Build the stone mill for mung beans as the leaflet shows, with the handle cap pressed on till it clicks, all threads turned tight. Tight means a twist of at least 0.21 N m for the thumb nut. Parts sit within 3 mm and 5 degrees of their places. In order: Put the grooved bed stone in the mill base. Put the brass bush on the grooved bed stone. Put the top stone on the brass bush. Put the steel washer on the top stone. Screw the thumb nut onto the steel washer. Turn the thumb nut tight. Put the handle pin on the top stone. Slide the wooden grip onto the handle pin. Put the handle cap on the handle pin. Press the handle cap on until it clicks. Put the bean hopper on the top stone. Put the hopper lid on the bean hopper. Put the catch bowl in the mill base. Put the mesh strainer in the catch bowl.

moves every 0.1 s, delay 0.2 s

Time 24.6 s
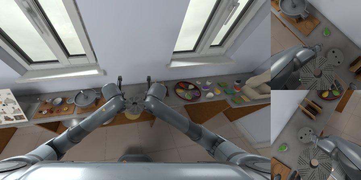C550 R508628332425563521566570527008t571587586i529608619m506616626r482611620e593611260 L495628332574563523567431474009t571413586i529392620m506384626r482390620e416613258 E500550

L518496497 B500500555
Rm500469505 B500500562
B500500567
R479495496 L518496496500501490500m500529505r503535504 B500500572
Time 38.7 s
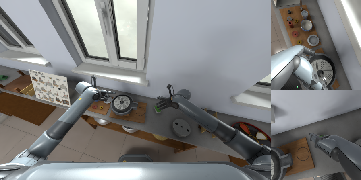C550 R541651335418556489546575548009t571587586i530610619m506616626r482609621e615596248 L458640350581554524559423475071t518513622i529394624m506456576r487460568e404608247 E500550

L476511508500502510500t500489500i499513500
L469515510500503513500t500489500i499510500
L465517512500504515500t500488500i499511500
L462518513500504516500t500486500i499511500
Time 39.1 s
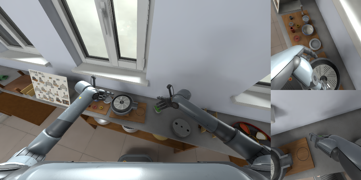C550 R541651335418556490546575548009t571587586i530610619m506616626r482609621e615596248 L451643352576561522565429474052t517500624i528408625m506456575r487460567e402607249 E500550

L463518513500504516500t500488500i499511500
L462519513500504517500t499500500i500501500
L463519512500504517500t500489499i499512498m500500498r500500498e496491512
L462519512500504517500t500502500i500504500m500500499r500500499e496491512
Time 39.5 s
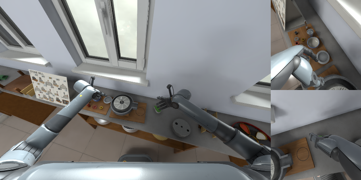C550 R541651335418556490546575548009t571587586i530610619m506616626r482609621e615596248 L434652357561577518578445470029t517485624i526422625m506456575r487460567e399603253 E500550

L462519512500504516500t500498500i500503500
L463519512500503516500t500490498i499510498
L464518512500503517500t502474494i498524493m500500497r500500497
L464519512500504517500t500496500i500502500m500500501r500500501
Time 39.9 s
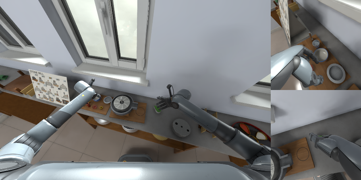C550 R541651335418556490546575548009t571587586i530610619m506616626r482609621e615596248 L417661363541590514587466464024t517482624i526428625m506456574r487460566e398599259 E500550

L464520512500504516500t500509502i501488503
L467521511500503515500
L476524508501502511500
L485525505501502507500i500498500
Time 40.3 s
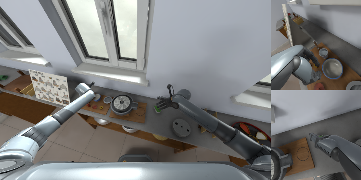C550 R541651335418556490546575548009t571587586i530610619m506616626r482609621e615596248 L399670368518598511590488459010t517472623i525435624m506456574r487460566e400599265 E500550

L494521502
L500514500t500501500
L501507500
hold
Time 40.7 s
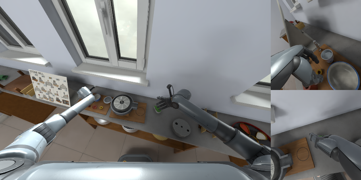C550 R541651335418556490546575548009t571587586i530610619m506616626r482609621e615596248 L391680371507599511590499456021t517479624i526428625m506456575r487460567e406601269 E500550

hold
L500500499
L497502498499498501500
L494505496499496501500
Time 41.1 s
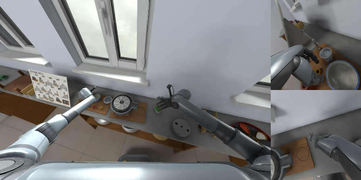C550 R541651335418556489546575548009t571587586i530610619m506616626r482609621e615596248 L391681371507599512590499456022t517480624i526428625m506456575r487460567e407601269 E500550

L493509495499494501500
L492513494499493502500
L495514497499496501500
L498513499499498500500
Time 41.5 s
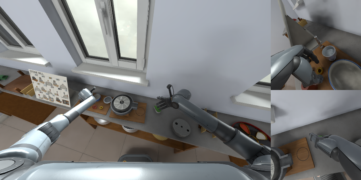C550 R541651335418556489546575548009t571587586i530610619m506616626r482609621e615596248 L388684369504599511593500463022t517480624i526428625m506456575r487460567e408602270 E500550

L499510500
L500507500
hold
hold
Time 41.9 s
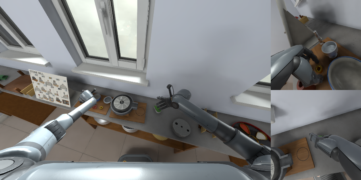C550 R541651335418556489546575548009t571587586i530610619m506616626r482609621e615596248 L387690368504599509594500465022t517480624i526428625m506456575r487460567e412603273 E500550

hold
Lt500497500i500503500
Lt500495500i500505500
Lt500495500i500505500
Lt500495500i500506500
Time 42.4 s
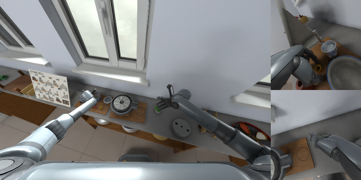C550 R541651335418556489546575548009t571587586i530610619m506616626r482609621e615596248 L388690369504599510594500465020t517479624i526429625m506456575r487460567e413603273 E500550

Lt500495500i500506500
Li500506500
Lt500496500i500506500
Lt500497499i500503499
